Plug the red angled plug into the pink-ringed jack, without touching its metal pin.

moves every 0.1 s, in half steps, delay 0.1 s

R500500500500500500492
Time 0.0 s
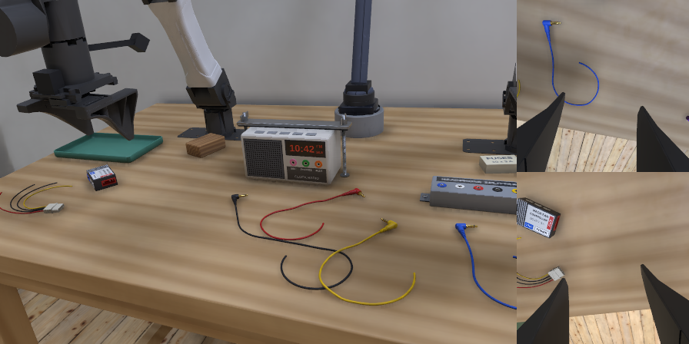C524 R441549413501600499592499460075 L577549355499600500592501461075

R512500497
R529502491500500500492
R563506483502506500500
R598508474502512498492
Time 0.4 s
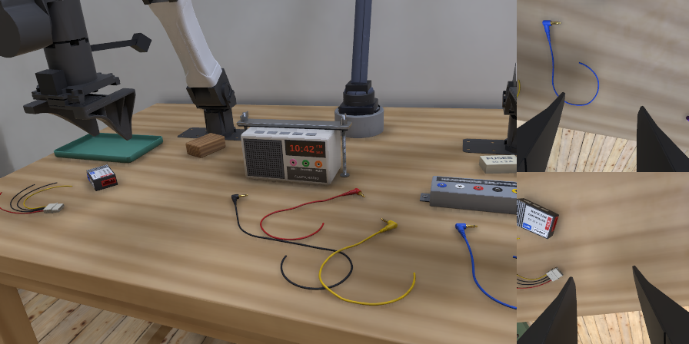C524 R444549412501600500593499462059 L577549355499600500592501461075

R625510465502520498500
R639510462502530498492
R645512461504538496500
R649518458506544495492
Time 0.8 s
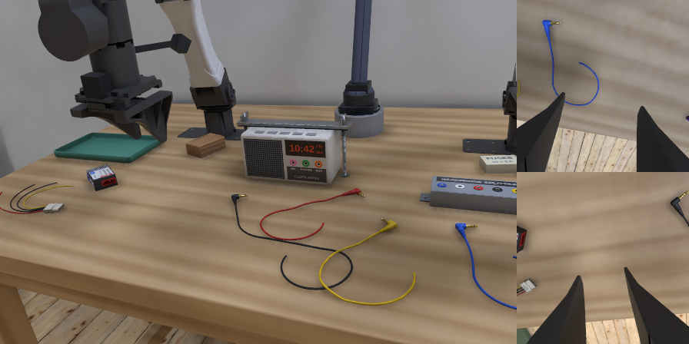C524 R464550408502600501590499457043 L577549355499600500592501461075

R649522460508550495500
R651524462510552497492
R651526466512554497500
R652528470514558499495
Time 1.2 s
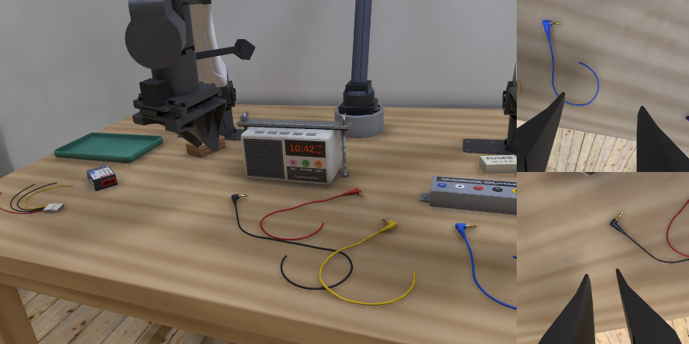C524 R486554402504600504581499442027 L577549355499600500592501461075

R650532476518560498500
R649536483520564502500
R646540489523568506500
R640546496525574509500
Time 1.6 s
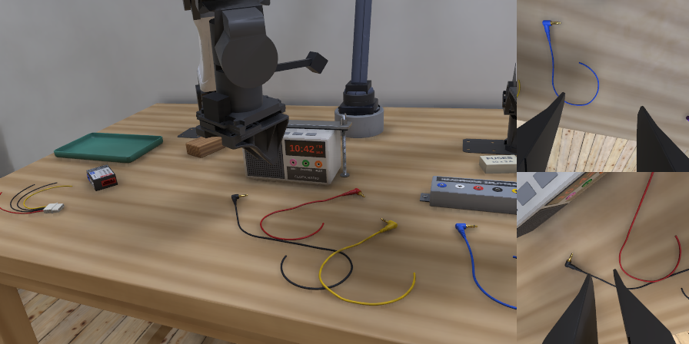C524 R508560399505599510566504425022 L577549355499600500592501461075

R625550505523574512500
R606550511524572516500
R578544514520560514500
R554536513513546511500
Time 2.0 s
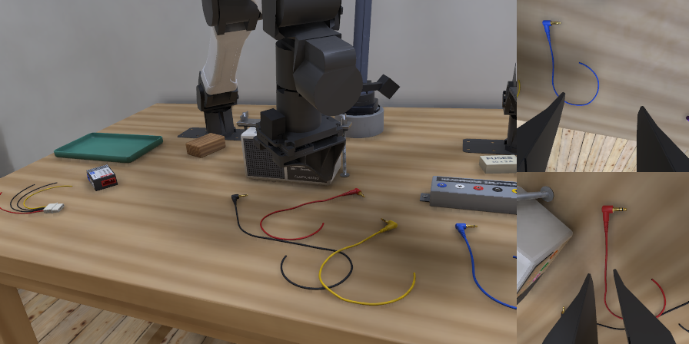C524 R526567400503598518542515410022 L577549355499600500592501461075

R531524511
hold
hold
hold
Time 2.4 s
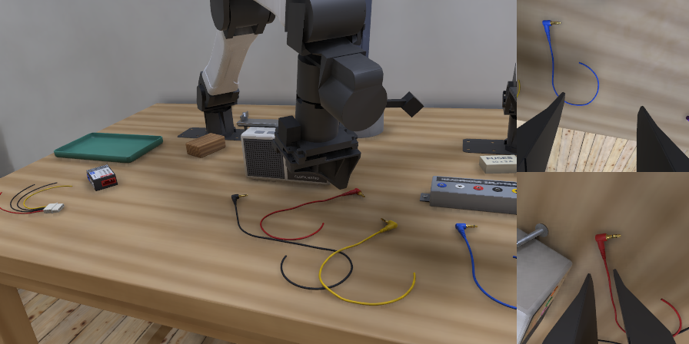C524 R529570402502598522531520407022 L577549355499600500592501461075

R506502495500504500496
R514508503500502498500
R523512508498498498500
R525518511498496496500
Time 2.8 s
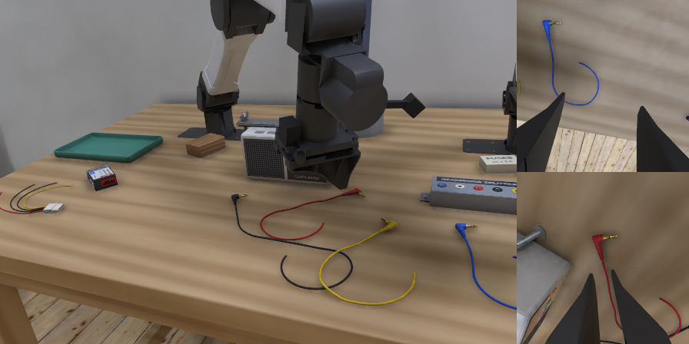C524 R530571403501598522530520407018 L577549355499600500592501461075

R525518507496496496500
R520512500493498495500
R516508494
R511504493
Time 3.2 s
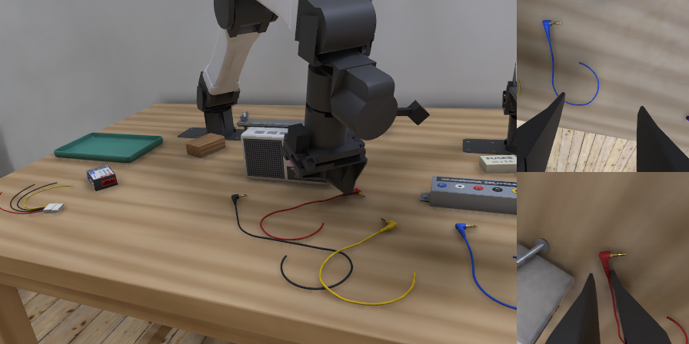C524 R532574405501598522532520408018 L577549355499600500592501461075

hold
hold
hold
hold
hold
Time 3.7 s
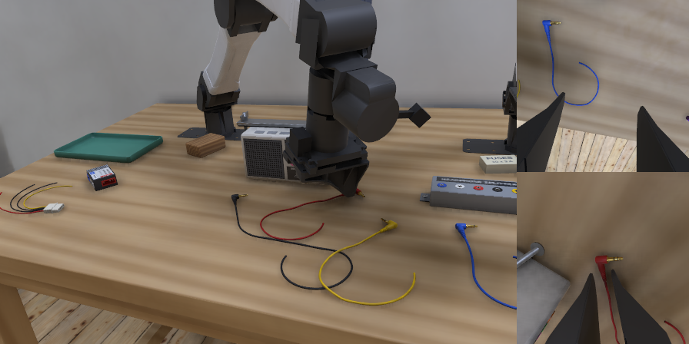C524 R533574404502598520533519407018 L577549355499600500592501461075

R506496497498502498496
R508498499
R508504499
R508510499
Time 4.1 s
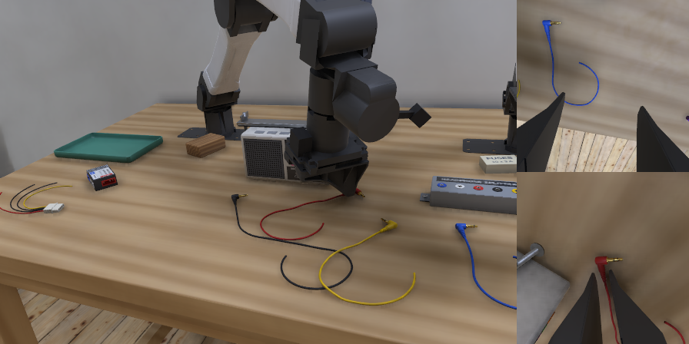C524 R533575404502598521533519407014 L577549355499600500592501461075

R506510497
hold
R506506495
hold
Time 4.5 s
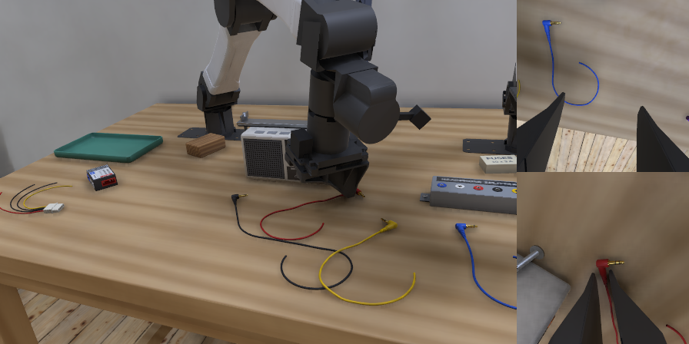C524 R533575405502598520533519407014 L577549355499600500592501461075

hold
R506504495500502498486
hold
hold
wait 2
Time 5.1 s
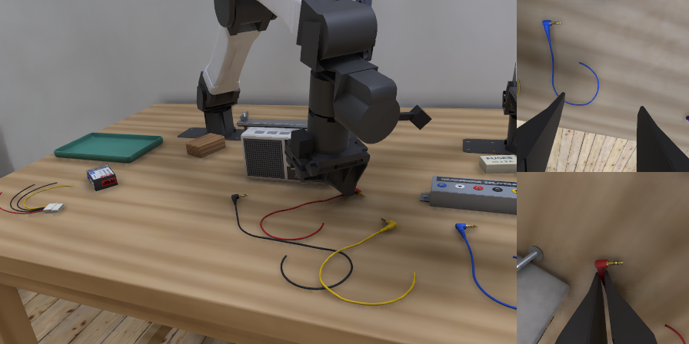C524 R533575404502598520533518407006 L577549355499600500592501461075

hold
R504494496498498498500
R503488492496494496500
R500486480492482497500
R497490470487468495500
R494496462485454495500
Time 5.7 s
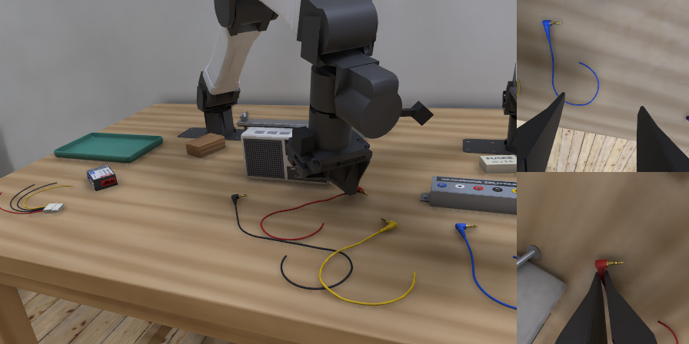C524 R534573401503599516537514408006 L577549355499600500592501461075

R490502463483446496500
R489506467483448496500
R487510475488456497500
R490514483492468499500
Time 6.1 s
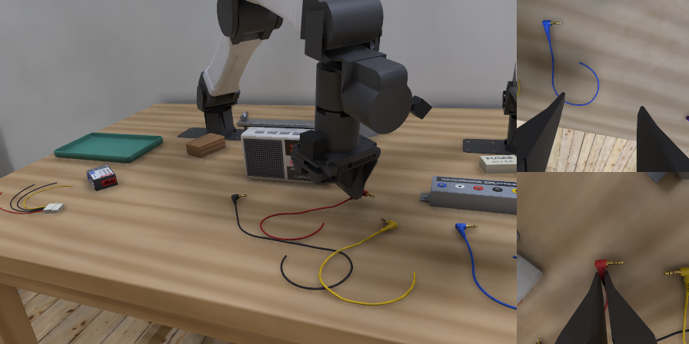C524 R533573396504599509556506417006 L577549355499600500592501461075

R495516488494478499510
R495512494496488500505
hold
R498506496
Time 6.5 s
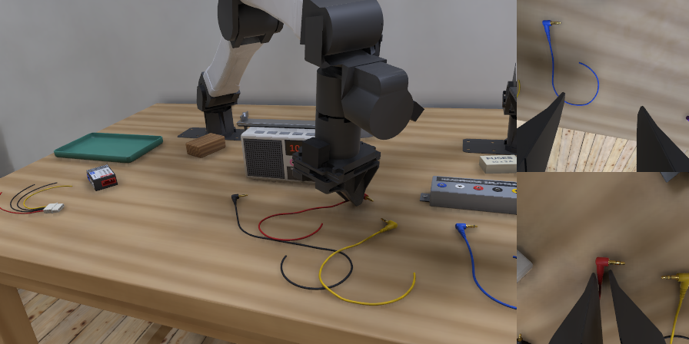C524 R533575395503600508562504422011 L577549355499600500592501461075

R498504496496498500500
R500500496487498493500
R499498494474500485500
R499494492457502470500
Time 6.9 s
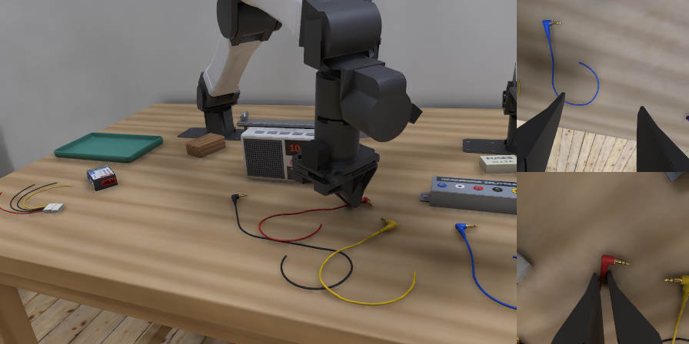C524 R532575397504600506562502422011 L577549355499600500592501461075

R505494485442504460500
R513494472435504454500
R520494464437504456500
R520496462453502469500
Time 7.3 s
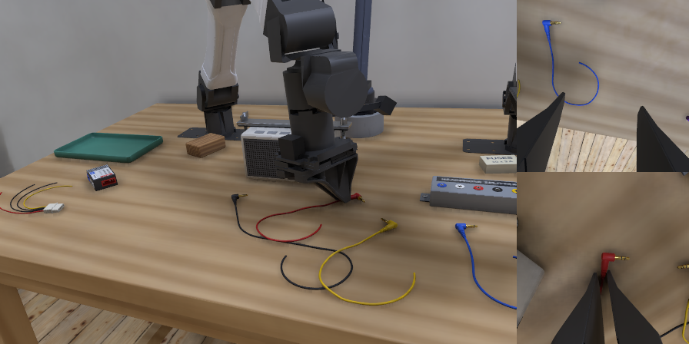C524 R530575399521597484558475422011 L577549355499600500592501461075

hold
hold
R508500481489500495503
R502498496500500500500
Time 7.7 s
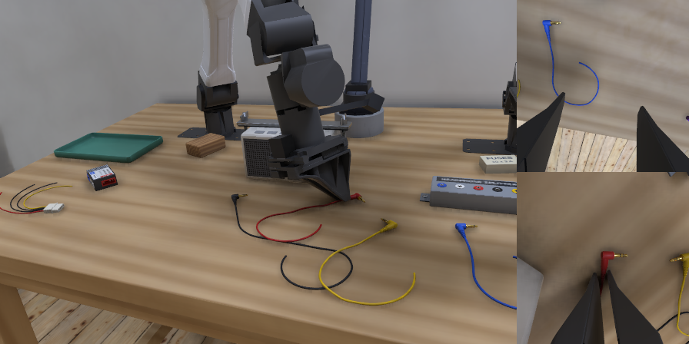C524 R530574399526594478556466424012 L577549355499600500592501461075

R500496502
R503496506500500500500
R509494505496502496500
R513494505493502495500
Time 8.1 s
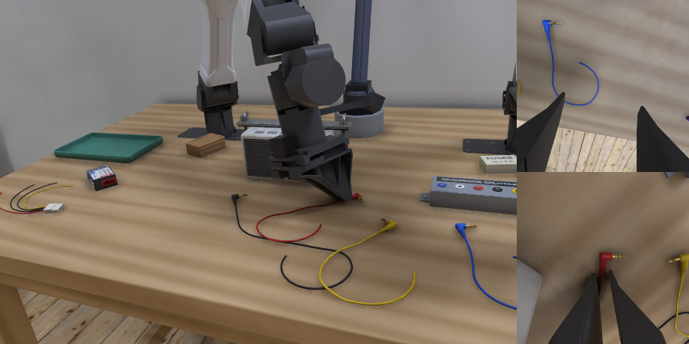C524 R531574399527594477556466425014 L577549355499600500592501461075

R514494503495502492500
hold
hold
hold
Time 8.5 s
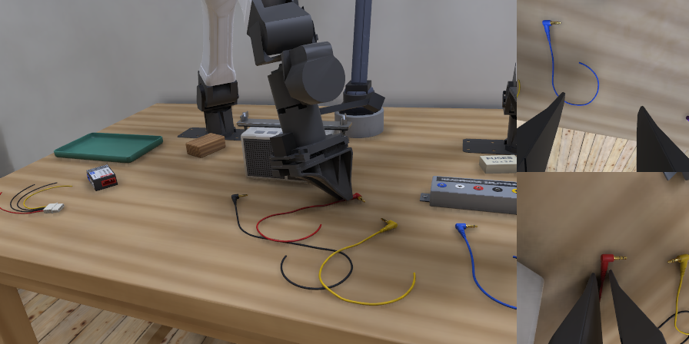C524 R531574400527593475555464425014 L577549355499600500592501461075

R514494501
R518494500
R518498502
R516502500
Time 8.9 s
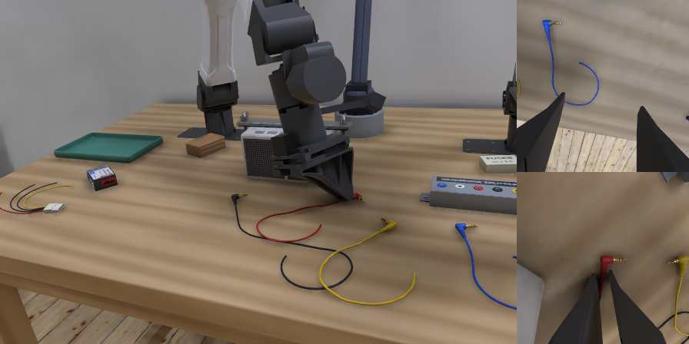C524 R532573400528593476555464425014 L577549355499600500592501461075

R510506499
R508508497
R508508497500502498486
hold
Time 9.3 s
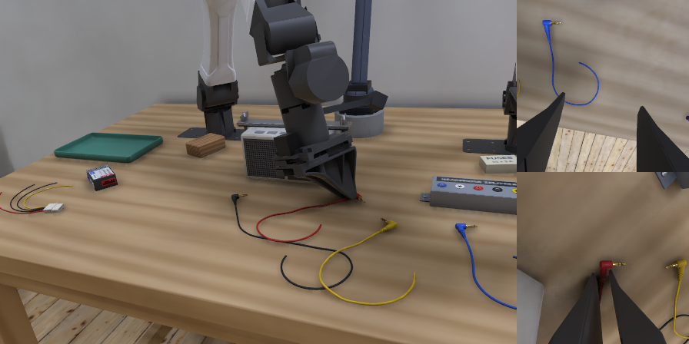C524 R533574401528593476555464425012 L577549355499600500592501461075

hold
R506506497
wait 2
R501488492500500498500
R499470486498494498500
R494456483496472504500
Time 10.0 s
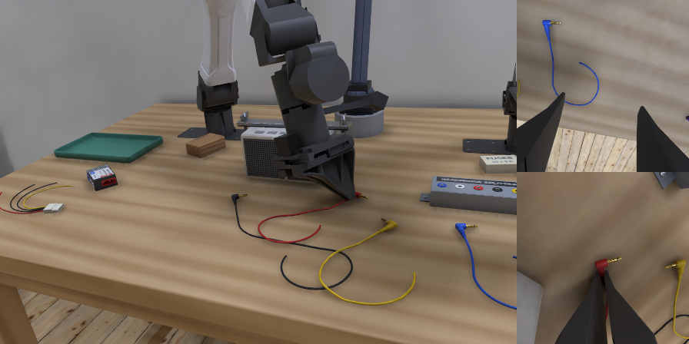C524 R533573399529592475554462425006 L577549355499600500592501461075

R489450487495446511500
R484460498494422517500
R475474513496408521500
R468484525496398521500
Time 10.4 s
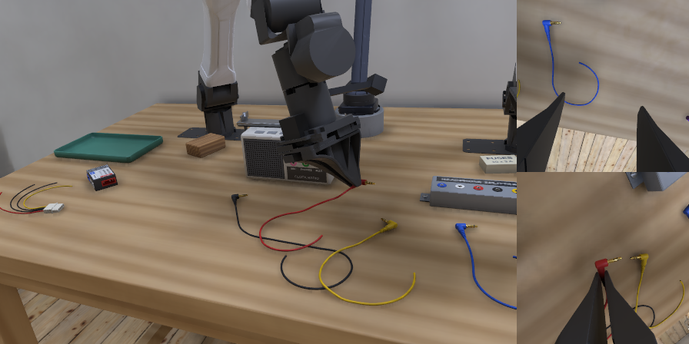C524 R532564393531592475572460443006 L577549355499600500592501461075

R463490530496394521500
R459492530494392517500
R455494531493390515500
R451498531491390511500
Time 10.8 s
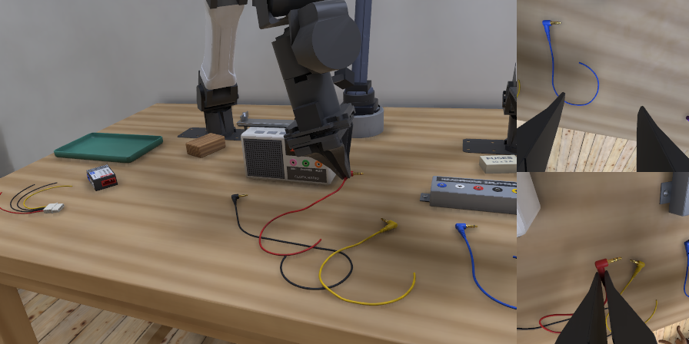C524 R528562393532593484592465483006 L577549355499600500592501461075

R449498529491388509500
R447502530488390505500
R447502528486390503500
R447504530486390499500
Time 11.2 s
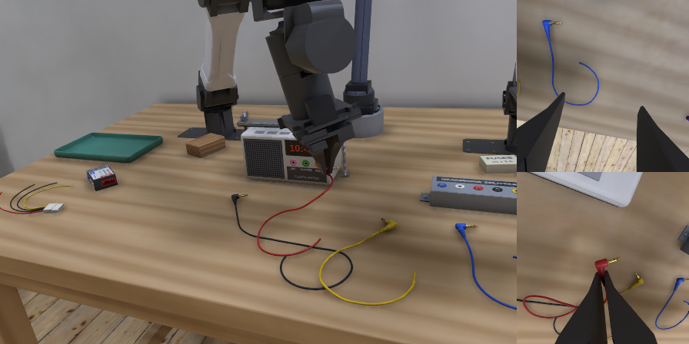C524 R521562395534594493590470530006 L577549355499600500592501461075

R449506529483390496500
R455508529481390492500
R459508530481390490500
R469506529479398488500
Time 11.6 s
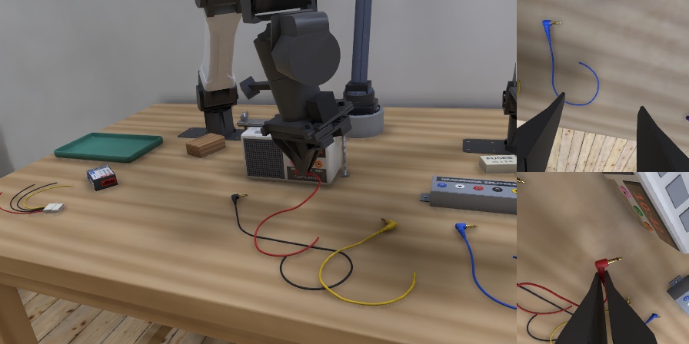C524 R514563399535593503566472570006 L577549355499600500592501461075

R479506528480410486500
R489508529485432488500
R497508524
R502504516
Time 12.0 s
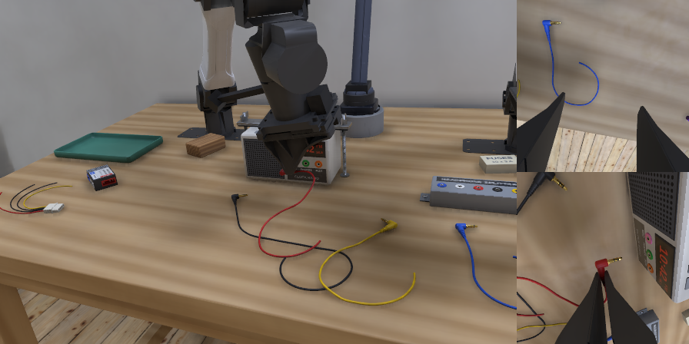C524 R511565404537592511536475590006 L577549355499600500592501461075

R505502506493486495500
hold
hold
R508498497
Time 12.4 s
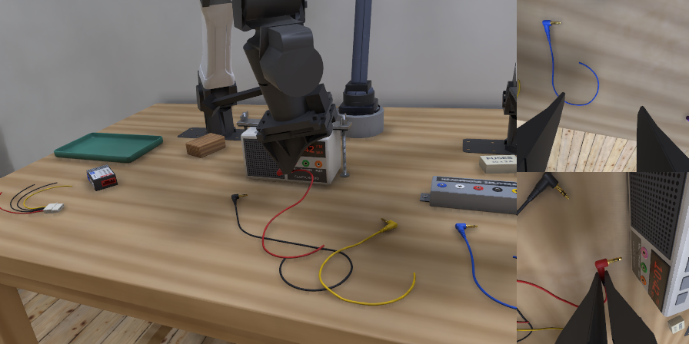C524 R511565405537592511531476592006 L577549355499600500592501461075

R510500501498498498500
R513502507498500500500
R513504509
R513504511
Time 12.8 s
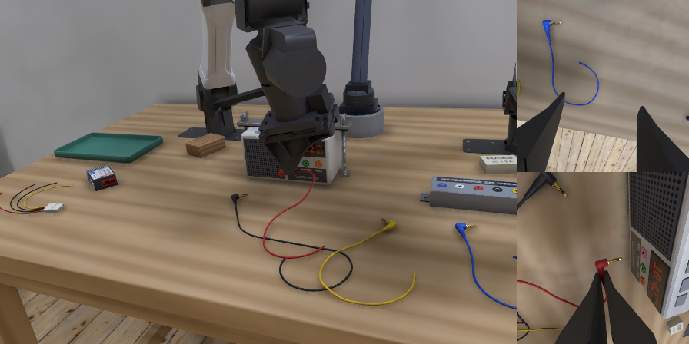C524 R512566406537592512530476592006 L577549355499600500592501461075

R511502511
R509500509
R507498507
R504498504
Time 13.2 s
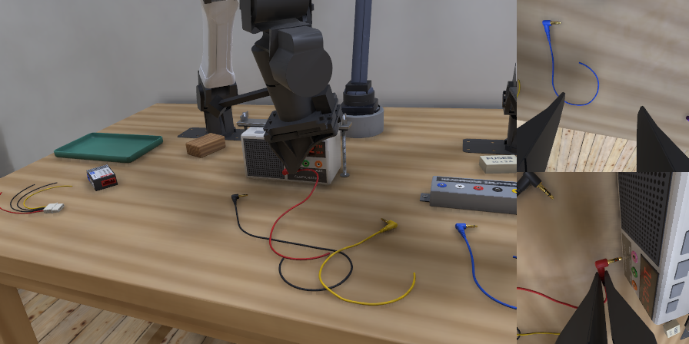C524 R513566409537592512530476592006 L577549355499600500592501461075

R504498502
hold
hold
R502498498
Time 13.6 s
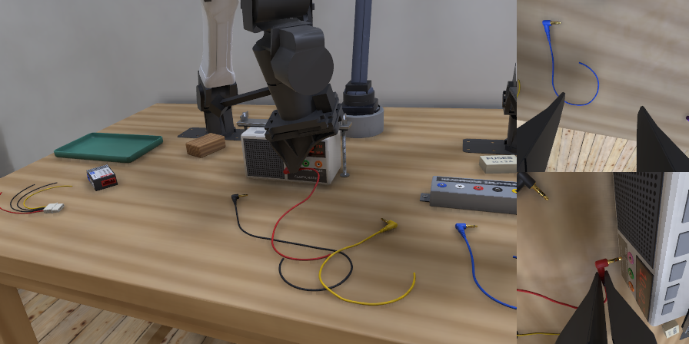C524 R514567409537592511531476592006 L577549355499600500592501461075

R502498498498502502500
hold
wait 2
R502496500
R502496502
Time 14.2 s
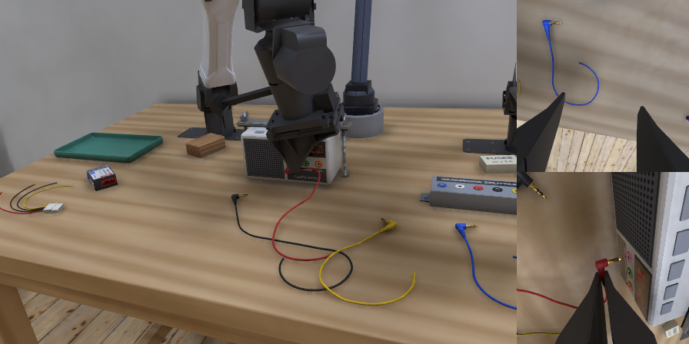C524 R514567409537592512531476592006 L577549355499600500592501461075

R504496504
R502496504
R502498502
R502498504
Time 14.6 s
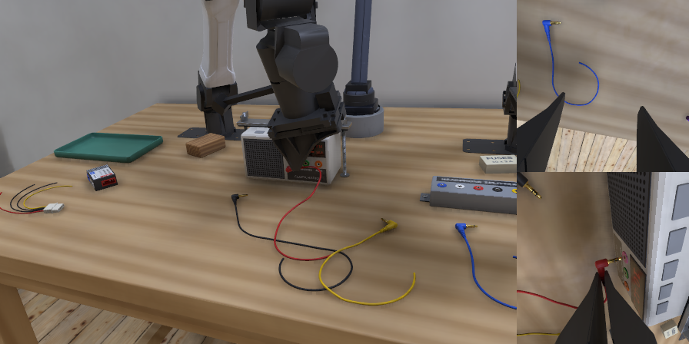C524 R515566410537592512531476592006 L577549355499600500592501461075

R503498512502502500500
R504496522506504499500
R503494534514504499500
R505492544520506498500
